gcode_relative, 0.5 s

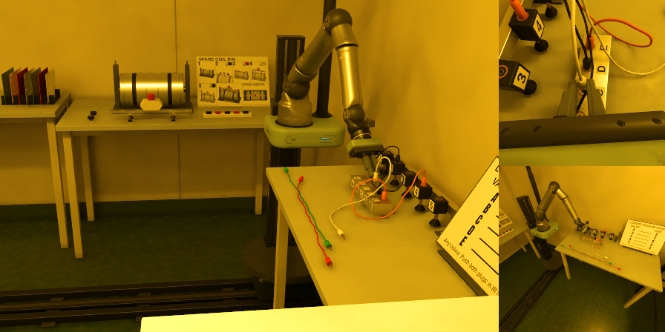R 642 145 909, 69 15 -71, 22 -98 0, 13. Base. Camera 2217 -485 1545, -93 12 -35, 12 99 2

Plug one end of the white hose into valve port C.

G91 G1 X0.1 Y-0.2 Z-8.1 A0.0 B0.0 C0.0 S0.0
